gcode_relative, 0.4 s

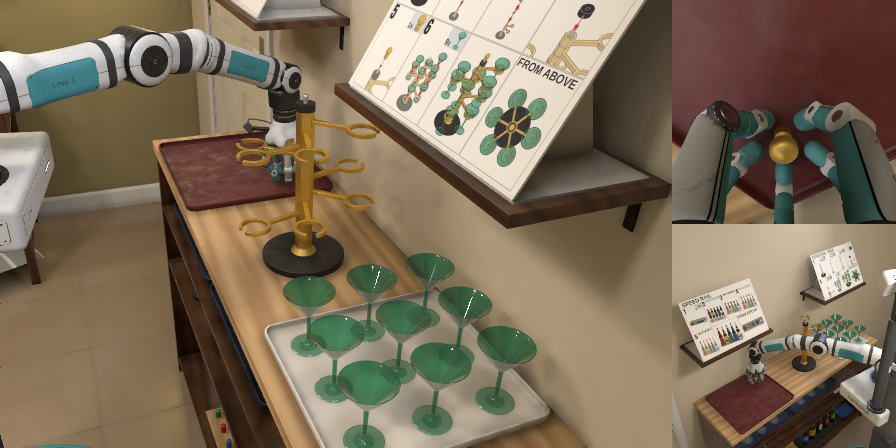R 666 455 884, 5 1 -100, 98 17 5, 42, tips 0 -29 147, 27 -9 146, 17 23 146, -17 24 146, -28 -9 146. Base. Camera 417 -1045 1587, 21 85 -49, 97 -23 4

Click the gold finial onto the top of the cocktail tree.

G91 G1 X-0.4 Y0.2 Z0.3 A0.0 B0.0 C0.0 S30.3
M100 (thumb) 0.0 7.8 0.0
M100 (index) -7.0 2.8 -0.1
M100 (middle) -5.0 -5.7 -0.1
M100 (ring) 3.8 -6.1 -0.1
M100 (little) 7.3 2.0 -0.1
